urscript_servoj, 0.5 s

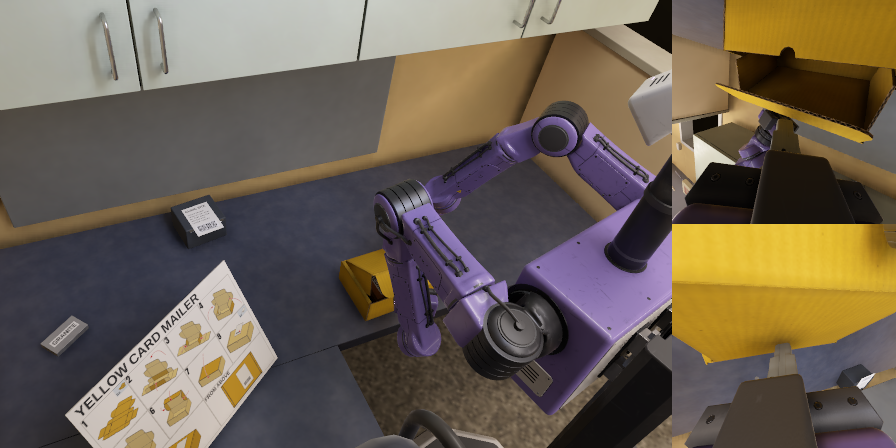R joints 120 -18 12 90 55 -16 151, 537 -12 119, 22 31 -92, -15 95 29, 0. L joints 101 -6 10 124 -71 121 120, 414 47 166, 77 -62 -13, 62 78 0, 0. Torso joints 806. Base. Camera -123 793 1188, 53 -47 -71, -57 -81 11
servoj([2.0912, -0.3161, 0.2044, 1.5729, 0.9584, -0.2835, 2.6268]) # right
rq_move(255) # right
servoj([1.7704, -0.0984, 0.1794, 2.1615, -1.2334, 2.1063, 2.0935]) # left
rq_move(255) # left
set_torso([0.806])
set_base([0.000, 0.000, 0.0000])

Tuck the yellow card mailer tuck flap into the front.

servoj([2.0861, -0.3159, 0.2054, 1.5736, 0.9577, -0.2810, 2.6243]) # right
rq_move(254) # right
servoj([1.6282, -0.1117, 0.1384, 2.0099, -1.2524, 2.1081, 2.1145]) # left
